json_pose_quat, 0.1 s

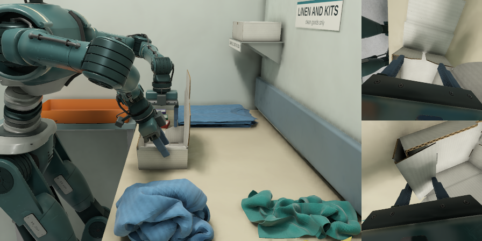R 400 -91 72, 45 23 -86, -2 97 25, 51. L 388 124 82, -1 -1 -100, 100 -1 -1, 88. Base. Camera 410 -1098 455, 4 96 -28, 100 -4 0
{"right": {"position": [0.400, -0.091, 0.072], "rotation": [0.232, 0.018, 0.965, 0.123], "gripper": 0.051}, "left": {"position": [0.388, 0.124, 0.082], "rotation": [0.002, 0.709, 0.705, -0.008], "gripper": 0.088}, "base": [0.000, 0.000, 0.000]}

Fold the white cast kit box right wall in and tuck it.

{"right": {"position": [0.402, -0.089, 0.072], "rotation": [0.204, 0.027, 0.965, 0.162]}, "left": {"position": [0.386, 0.128, 0.069], "rotation": [-0.003, 0.708, 0.707, -0.005], "gripper": 0.089}}
